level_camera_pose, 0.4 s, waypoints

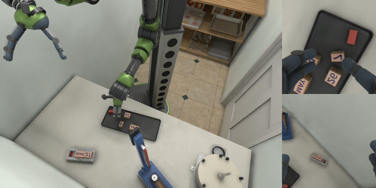R -330 354 381, 11 58 -80, -88 -31 -35, 126, tips 0 -75 146, 12 74 147, -12 74 147. L -134 810 416, -17 96 -23, -5 23 97, 42, tips 0 30 145, 12 -29 146, -12 -29 146. Base. Camera 896, 1 83 55, 100 -1 0
R418588345511558420412469465126t500500500i500500500m500500500 L467703354483596477495523597042t500500500i500500500m500500500 B500500500

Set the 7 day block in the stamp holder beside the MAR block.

L470703359483596477475519595041t500499500 B500500499
